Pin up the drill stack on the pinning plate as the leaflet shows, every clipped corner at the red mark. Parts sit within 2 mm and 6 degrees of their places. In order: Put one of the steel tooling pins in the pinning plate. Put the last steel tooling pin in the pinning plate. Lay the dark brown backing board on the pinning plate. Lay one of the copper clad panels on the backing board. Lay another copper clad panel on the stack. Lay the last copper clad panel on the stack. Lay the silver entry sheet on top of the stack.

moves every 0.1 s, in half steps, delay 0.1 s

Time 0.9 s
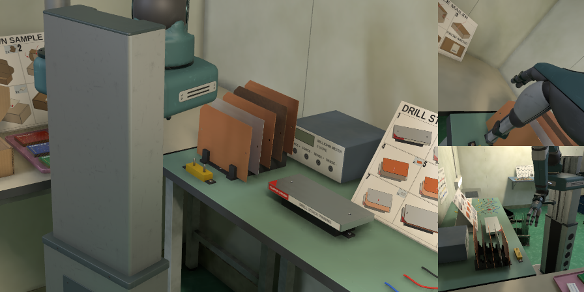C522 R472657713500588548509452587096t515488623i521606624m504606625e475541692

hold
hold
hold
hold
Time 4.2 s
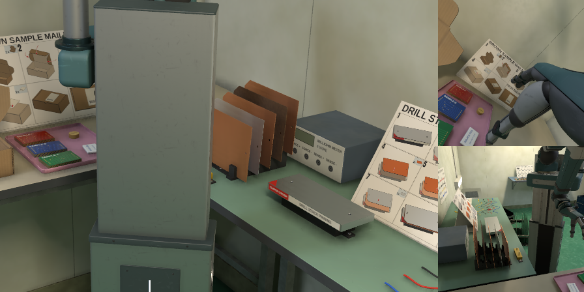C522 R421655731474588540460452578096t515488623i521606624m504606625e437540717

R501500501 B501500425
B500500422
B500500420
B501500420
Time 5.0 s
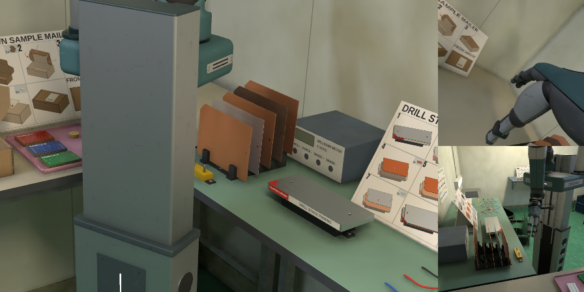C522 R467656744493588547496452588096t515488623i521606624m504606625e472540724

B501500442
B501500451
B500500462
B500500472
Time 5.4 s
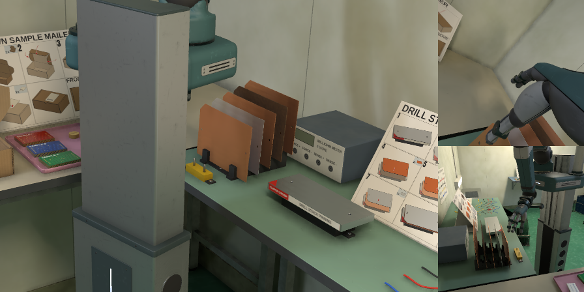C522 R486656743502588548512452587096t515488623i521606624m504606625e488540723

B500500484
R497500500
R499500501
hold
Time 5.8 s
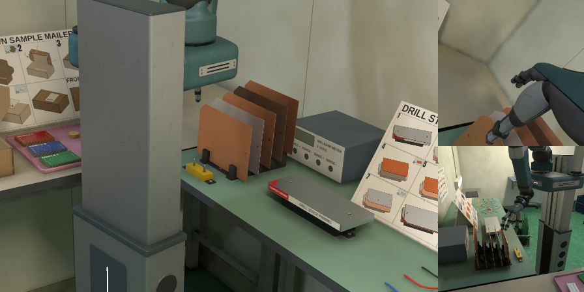C522 R492656742504588548516452586096t515488623i521606624m504606625e493540721

hold
hold
Rm500497500
Ri498500500m500480498
Ri496500500m500453483
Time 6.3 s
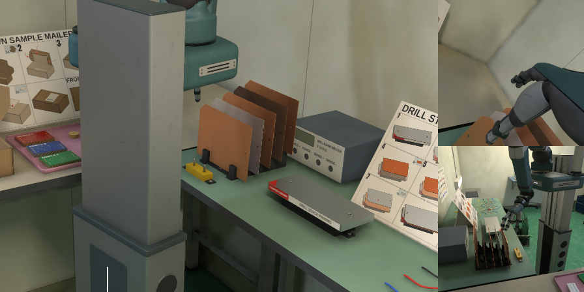C522 R492656742504588548516452586096t515488623i521606624m504604625e493540722

Ri495500500m502445459
Rm502461454
Ri498500500m502485468
hold
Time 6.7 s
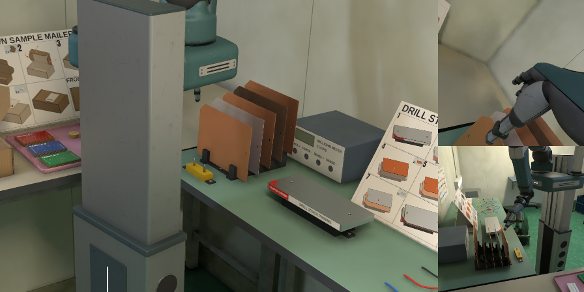C522 R492656742504588548516452586073t515488623i516605624m506547588e493540722

Rm500500496
Rt500502501i499498501
R499508493497500500500t500512501i500489501m500500499
R498522483493500501500i500488501
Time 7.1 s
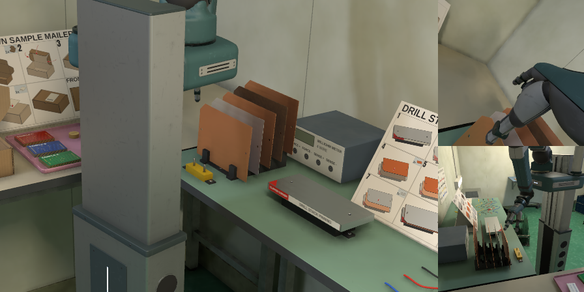C522 R492656742504588548516452586071t515488623i515605624m506544575e493540722

R495542466486500502500t500512501i500488500
R494562450480502505500t500507499i500488500
R497572436474502505500t500506499i500487500
R503574428470504504500t500509499i500488500
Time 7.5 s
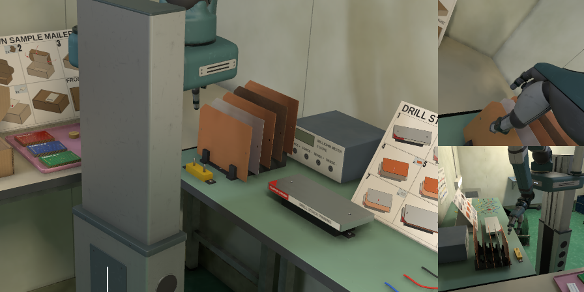C522 R491664735503592539517461590049t515502625i515588625m506544574e493546724

R512572425467506503500t500511500i500488500
R517570425467508503500t500511500i500488500
R521572433470508501500t500511500i500488500
R523578443476508501500t500509500i500495500
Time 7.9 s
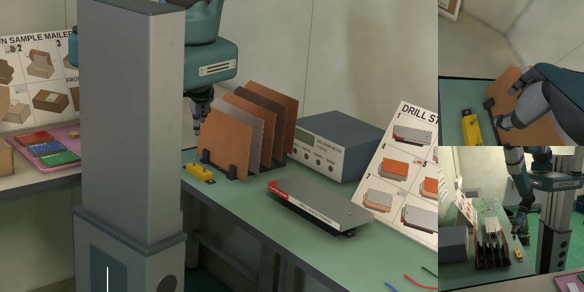C522 R493680718501598518522482596030t515514625i515573625m506544574e498558726

R516568462484506501500t500510500i500495500
R508550482492502500500t500510500i500496500
R503528494t500503499i500493499
R501510499t500501500i500498500
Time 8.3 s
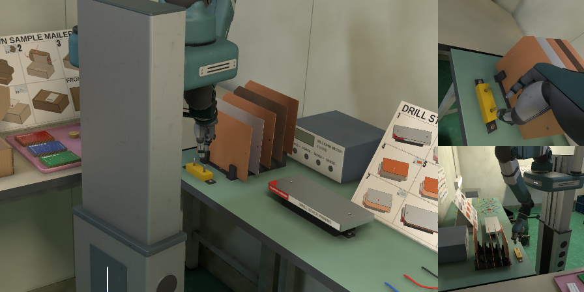C522 R496695709502600505526495596012t515527625i516564626m506544574e504572727

Rt500505499i500495499
Rt501515497i502488496m500500497
Rt500501500i500501500m500500501
R500506500t500498501i499506501m500500501
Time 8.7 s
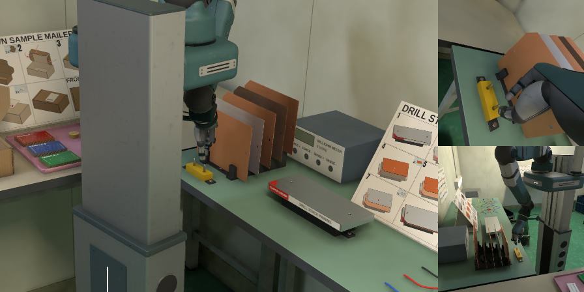C522 R496696709502600505526495596003t515532623i516557624m506544573e504572727

R501516501500502500500
R503528503
R503536503
R501536501
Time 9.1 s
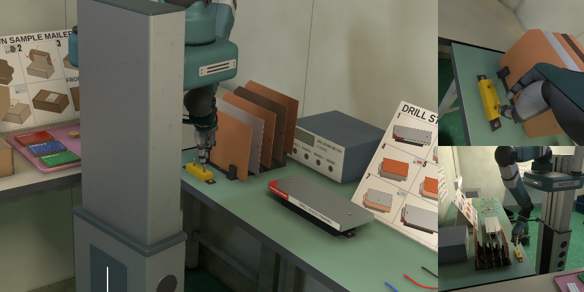C522 R496699710501600505527495596008t515530624i515562625m506544574e505575726

R500528500
R499516499
hold
R500500500
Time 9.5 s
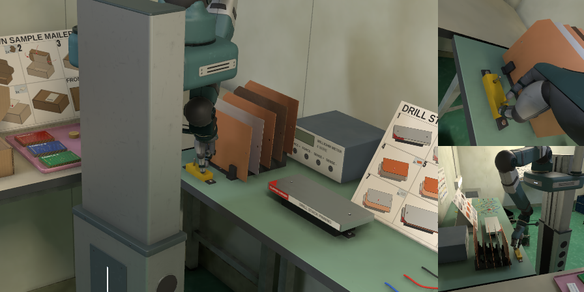C522 R496705710501600505527495596008t515530624i515563625m506544574e505581726

Rt500503500i500499500
Rt500506500i500497500
hold
Rt500505500i501496500
Rt500505500
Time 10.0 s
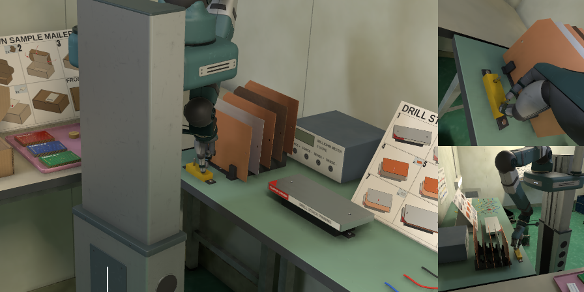C522 R496705710501600505527495596002t515535624i516560625m506544574e505581726

Ri500496500
Rt500505500
Rt500501500i500499500
Rt500504498i500497499m500500499
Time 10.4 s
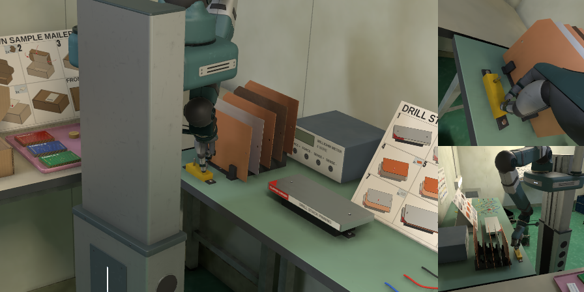C522 R496705710502600505527495596000t515539625i516557625m506544574e505581726

Rt500508497i501493497m500500497
hold
Ri501493498m500500497
Rt501507498m500500497
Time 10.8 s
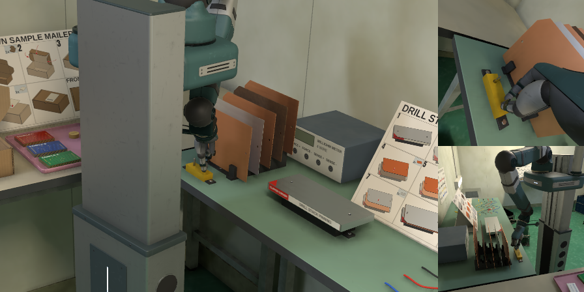C522 R496705710501600505527495596000t515540624i516556625m506544572e505581726

Rm500500497
Rm500500497
hold
R500490500m500500497
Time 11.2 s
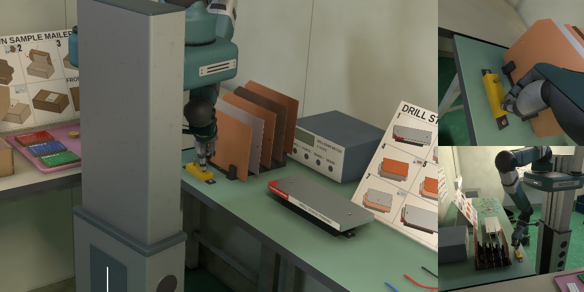C522 R496705710501600505527495596000t515540624i516556625m506544568e505581726

R501474499
R515460483497508500500
R531454460494516500500m500500497
R548460440492524500500
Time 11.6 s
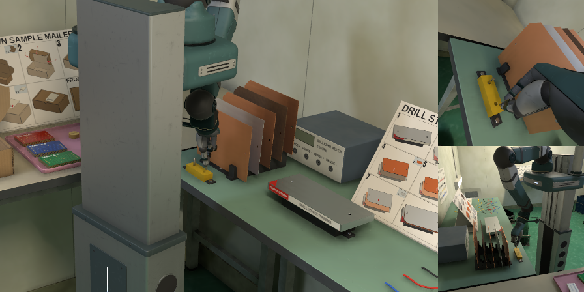C522 R498699707502600504530496595000t515540624i516556625m506544566e507576726

R561476428490532498500
R563488427489536500500
R561492431490538501500
R561494436490538501500
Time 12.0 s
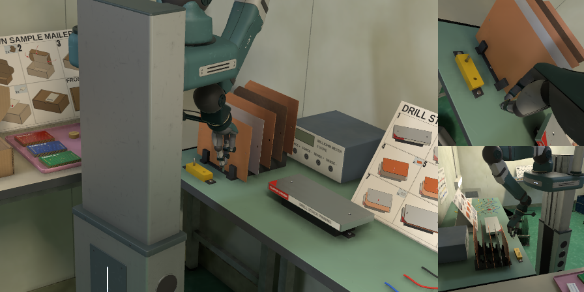C522 R510694693501600496552503586000t515540624i516556625m506544564e526573717

R562494438490536501500
R564494439493536501500
R565492441493538501500
R569490442494538503500
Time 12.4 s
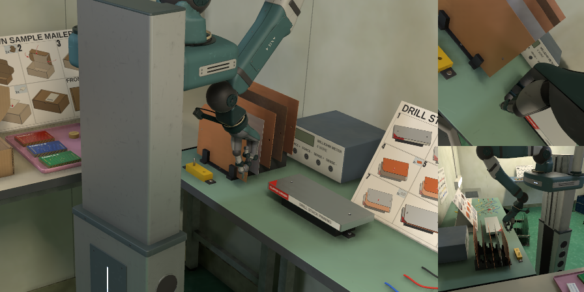C522 R523693680498600491573508568000t515540624i516556625m506544564e547569699

R572488439494538503500
R574484438497538500500
R578482437499538499500
R582482435500536497500
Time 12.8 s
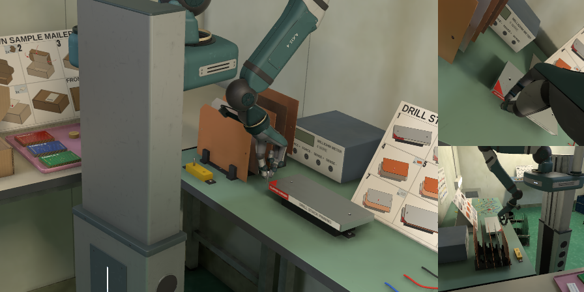C522 R538690668494599489589510544000t515540624i516556625m506544564e560560676

R585480433502536496500
R585482430502536493500
R588484430503536492500
R589490431504534490500
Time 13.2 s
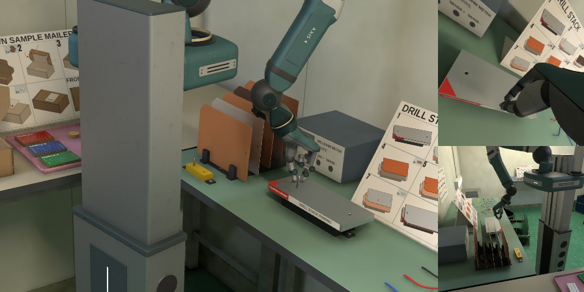C522 R558686653495600493599506516000t515540624i516556625m506544564e563548650

R592494431506532489500
R589506437506530489500
R586516440507526487500
R563526453504520490500
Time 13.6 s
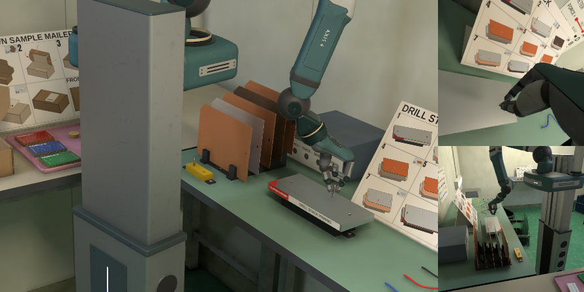C522 R576686641501600498600499496000t515540624i516556625m506544564e563547640

R535530473502510493500
R514522489
hold
R499502499500500500500t502507498m500501499
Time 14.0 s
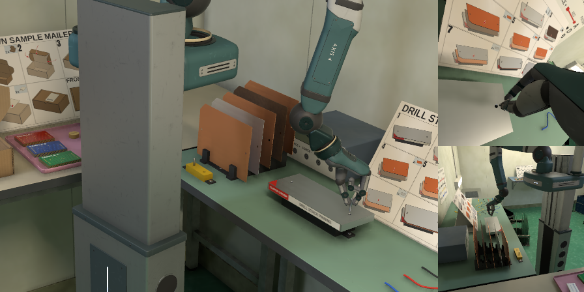C522 R583691636505600499599495489000t515540624i516556625m506544564e564553635

hold
hold
R500504503
R498510504
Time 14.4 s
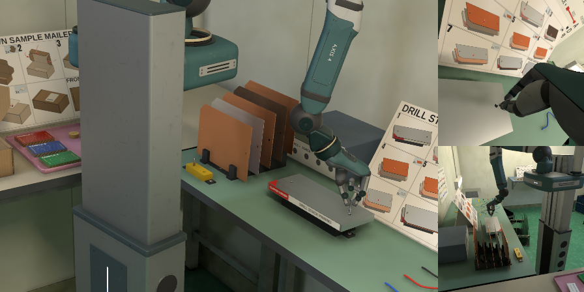C522 R583692636505600499599495489000t515540624i516556625m506545563e564553635

R500514503
R501518501
R501518501
R499516501
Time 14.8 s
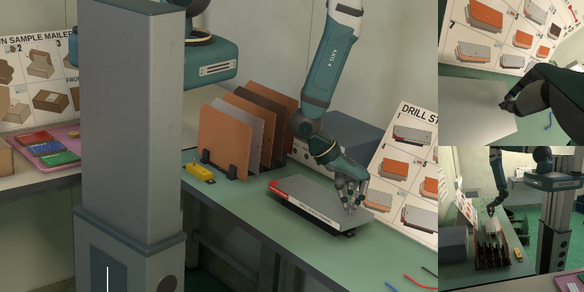C522 R583695637505600500599495489000t515540624i516556625m506545563e565557635

R500510500
R500504500
hold
hold
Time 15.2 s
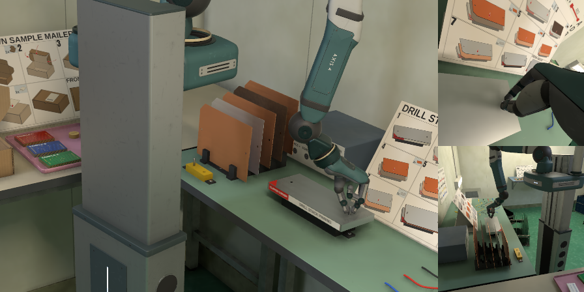C522 R583697637505600500599495489000t515540624i516556625m506545563e565558635

Rt501506498i501494498
Rt500503499i500497499
Rt500499500i500501500
Rt500497500i500503500
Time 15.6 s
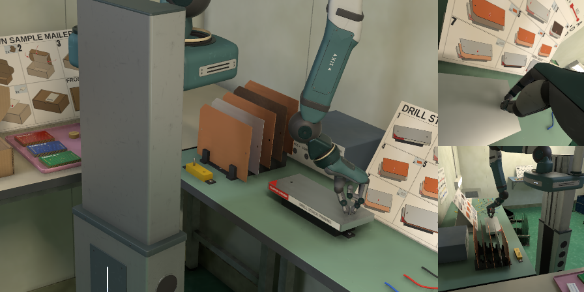C522 R583697637505600500599495489000t515539624i516557625m506545563e565558635

Rt500496500i499505500
Rt500492500i499506500m500500502
Rt500494500i499503500m500498507
Ri500501500m500499504
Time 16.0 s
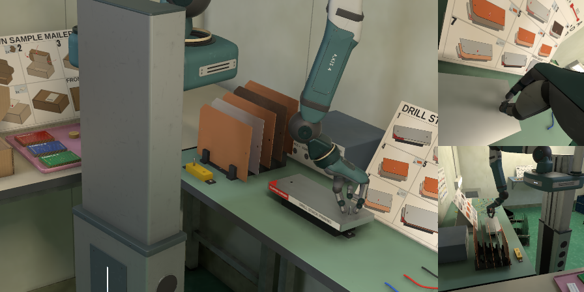C522 R583697637505600500599495489006t515532624i515563625m507545565e565558635

Rm500499506
Rm500501504
hold
Rm500500502
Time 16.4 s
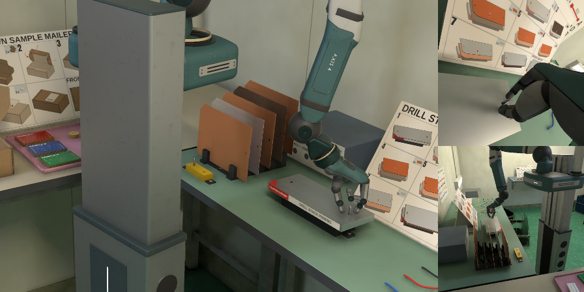C522 R583697637505600500599495489007t515531624i515563625m507544571e565558635

Rm500500502
Rt500499500i500501500
R500488500m499500502
R499472501
R483460517499494499500
R458454540496486498500
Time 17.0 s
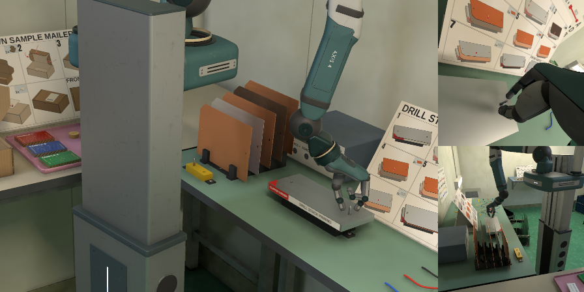C522 R582693637505600499599495489008t515530624i516563625m506544574e564553636

R438462559496478498500
R423474570496472498500
R418486573496470498500
R416496574497468500500
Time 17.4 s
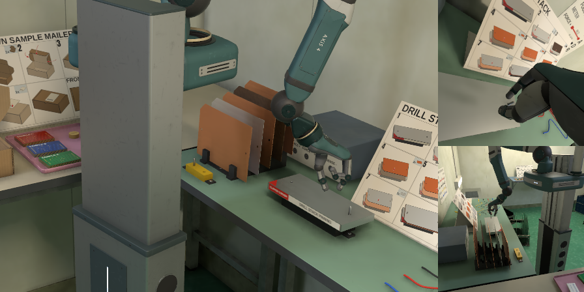C522 R571686648507600497600494504008t515530624i516563625m506544574e564550644

R415504576497466500500
R412512573499466499500
R412516570500466500500
R413520569501464501500
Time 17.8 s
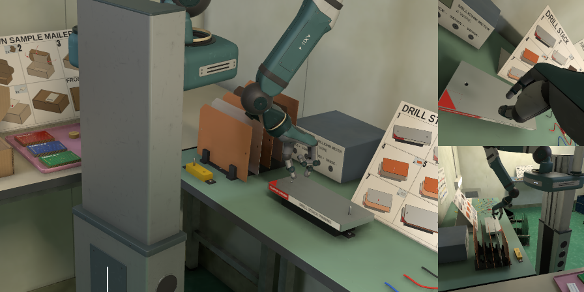C522 R553686662508600496596493528008t515530624i516563625m506544574e564558662

R415520564501462501500
R415518562503462500500
R419514557504462502500
R425512555503462503500
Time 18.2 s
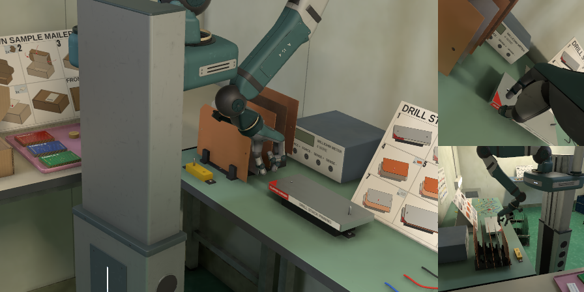C522 R535690676509600499585493553008t515530624i516563625m506544574e557570684

R429508553503462503500
R432504554503462503500
R434502555503462503500
R436500555503462503500
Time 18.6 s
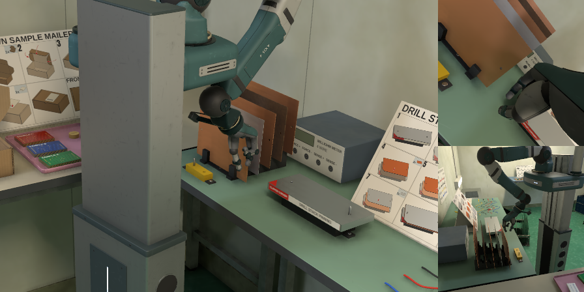C522 R520692687507600502567494574008t515530624i516563625m506544574e542576705

R436498558503464503500
R438496562501464504500
R437496571500462503500
R434496579500462503500
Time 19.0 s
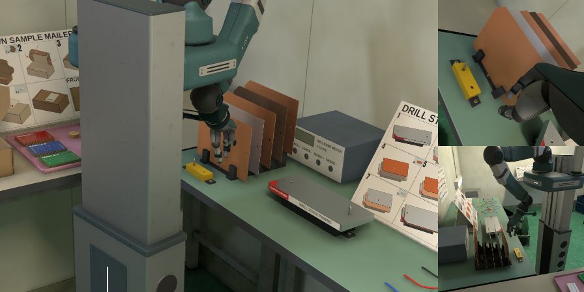C522 R506692699504600505545494589008t515530624i516563625m506544574e521573720

R434502582500466503500
R439512581500470503500
R453522561500478503500
R474528536499488501500
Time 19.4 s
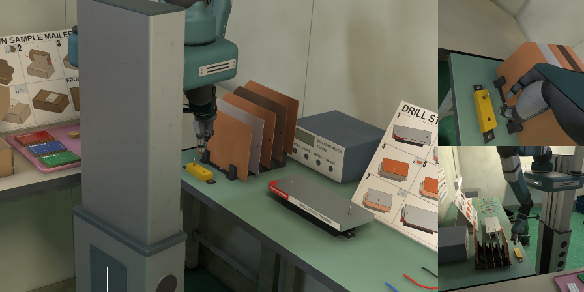C522 R493693716502600505520494598008t515530624i516563625m506544574e500565727

R488522514
R496510504
hold
hold
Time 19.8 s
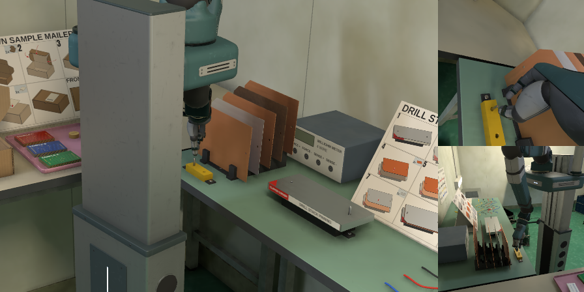C522 R490697721501600505515495599008t515530624i516563625m506544574e495566728

R497508497
R497518494
R499526496501498499500
R497532497
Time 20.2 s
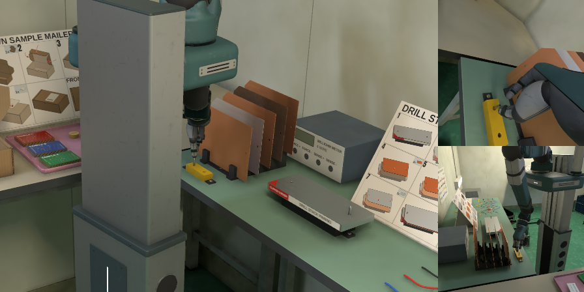C522 R489699720501600505515495599008t515530624i516563625m506544574e494570729

R497530497
R499522499
R500512500
hold
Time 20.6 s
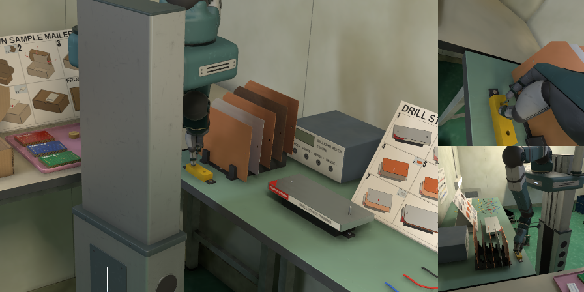C522 R489705720501600505514495599008t515530624i516563625m506544574e494575729

hold
Rt500505500i500496500
hold
Rt500505500i500495500
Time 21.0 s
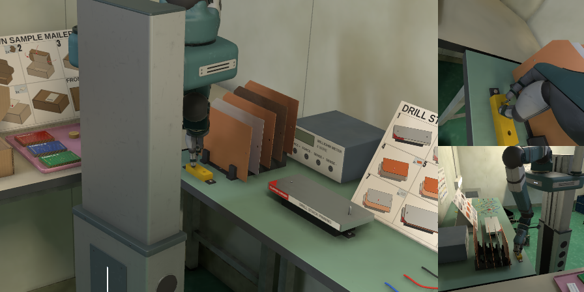C522 R489705720501600505514495599005t515532624i516562625m506544574e494576729

Rt500505500i500495500
Rt500504500i501495500
Rt500505500i501495500
Rt500502500
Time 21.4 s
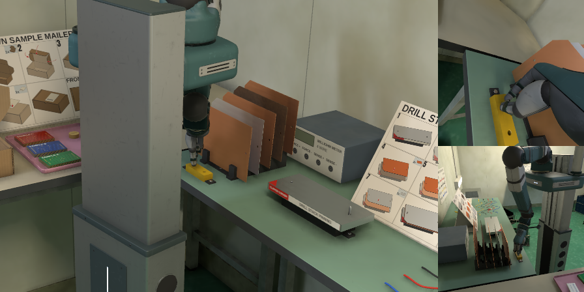C522 R489705720501600505514495599000t515537625i516556626m506544574e494576729

Rt500504498i500496498m500500499
Rt501508497i501492497m501500497
hold
Rm500500497
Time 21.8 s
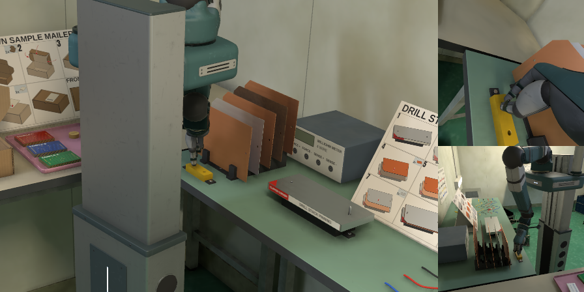C522 R489705720501600505514495599000t515539624i516555625m506544572e494576729

Rm500500497
Rm500500497
Rm500500497
hold
R500498500m500500497
R500484500
